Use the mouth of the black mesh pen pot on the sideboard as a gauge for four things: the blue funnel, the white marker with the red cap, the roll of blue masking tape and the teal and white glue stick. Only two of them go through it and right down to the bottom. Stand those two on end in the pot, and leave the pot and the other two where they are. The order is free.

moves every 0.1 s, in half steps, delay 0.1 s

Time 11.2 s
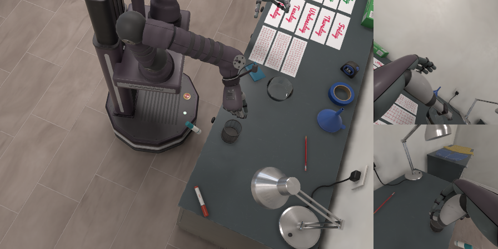C567 R574802393548587490478500402000t515534639i515551640m507535577r491532567l478531561e470717426 L610790510514501401405530487114t515524637i521391641m504391641r487390636l472389618e533728586

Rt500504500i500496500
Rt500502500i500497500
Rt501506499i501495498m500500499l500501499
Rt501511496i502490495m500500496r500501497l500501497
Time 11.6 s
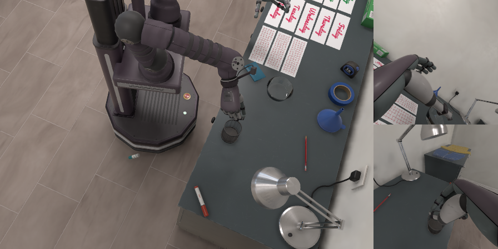C567 R574802393547587489478500403000t515536640i515548641m507535579r491532570l478532562e470717426 L610790510514501401405530487114t515524637i521391641m504391641r487390636l472389618e533728586

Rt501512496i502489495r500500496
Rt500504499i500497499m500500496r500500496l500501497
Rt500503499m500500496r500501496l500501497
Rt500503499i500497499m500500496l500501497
